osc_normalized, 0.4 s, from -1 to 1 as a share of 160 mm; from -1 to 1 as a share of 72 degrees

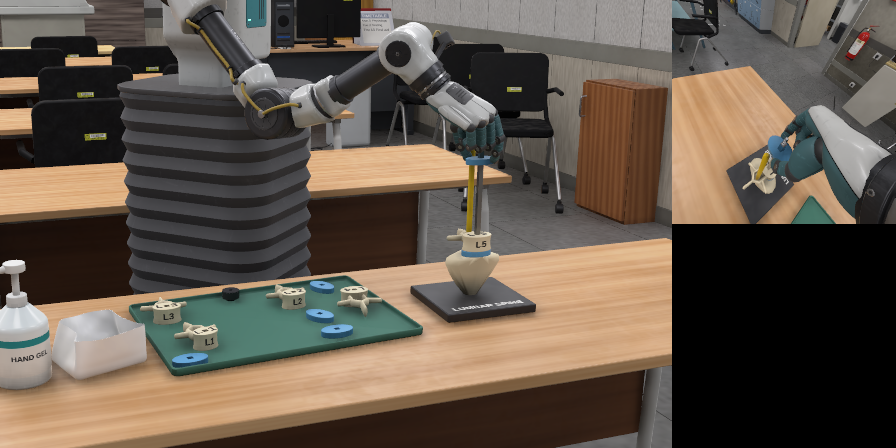R 637 -232 274, 8 34 -94, 98 -21 1, 21, tips 14 22 125, 15 71 125, 6 44 68, -10 41 60, -21 40 55. Base. Camera 1070 -1768 575, -40 88 -26, 91 42 1

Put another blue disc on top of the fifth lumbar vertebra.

[0.000, -0.005, -0.466, 0.000, 0.000, 0.000, 0.89, 0.000, 0.000, 0.000, 0.000, 0.000, 0.000, 0.000, 0.000, 0.000, 0.000, 0.000, 0.000, 0.000, 0.000, 0.000, 0.000, 0.000, 0.000]
